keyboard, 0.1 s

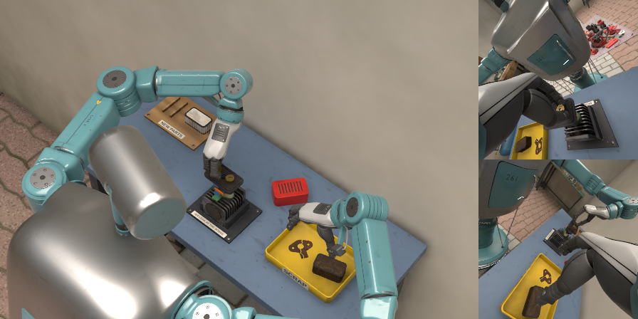R 177 1498 975, -1 100 0, -76 0 65, 96, tips 15 -11 123, 21 104 124, 4 104 125. L -40 1516 1188, 1 100 0, 34 0 94, 11, tips 16 -32 124, 22 -57 126, 4 -59 126. Base. Camera 1680, 1 78 63, 100 -1 0

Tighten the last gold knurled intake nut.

L> w1 e13 x11
